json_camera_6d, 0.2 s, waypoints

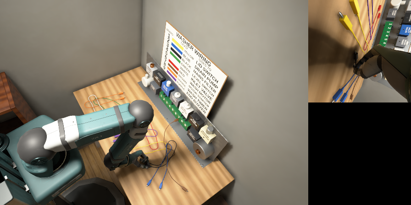R -39 342 1122, 64 68 35, 31 -65 69, 0, tips 16 37 123, 16 59 125, 7 44 63. Base. Camera 1134, 7 -59 -80
{"arm": {"position": [-0.039, 0.342, 1.122], "rotation": [-0.700, 0.331, 0.633, 0.314, -0.653, 0.689], "gripper": 0.000, "thumb": [0.016, 0.037, 0.123], "index": [0.016, 0.059, 0.125], "middle": [0.007, 0.044, 0.063]}, "base": [0.000, 0.000, 0.000]}

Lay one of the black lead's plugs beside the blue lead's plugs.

{"arm": {"position": [-0.020, 0.351, 1.094], "rotation": [-0.706, 0.707, 0.046, -0.177, -0.239, 0.955], "gripper": 0.000, "thumb": [0.017, 0.048, 0.120], "index": [0.018, 0.047, 0.121], "middle": [0.007, 0.045, 0.063]}, "base": [0.001, 0.000, -0.001]}
